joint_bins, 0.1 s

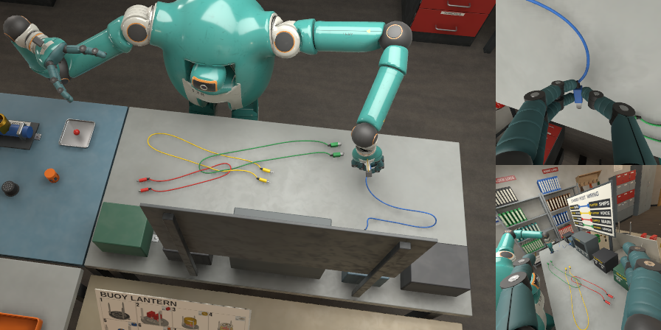R joints 35 60 49 119 -58 85 -84, 336 -296 442, 46 88 -14, 85 -48 -22, 126, tips 0 -75 146, 12 74 147, -12 74 147. L joints 51 109 -59 112 87 -75 116, 330 549 63, -6 27 -96, 4 -96 -27, 5, tips 0 12 145, 12 -10 146, -12 -11 147. Torso joints 470. Base. Camera 1055 241 1469, -44 -6 -90, -12 99 -1

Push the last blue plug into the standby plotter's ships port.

128 128 128 128 128 128 128 255 128 128 128 128 128 128 128 128 128 130 121 130 133 116 119 114 0 128 128 128 128 128 128 128 128 128 128 128 128 128
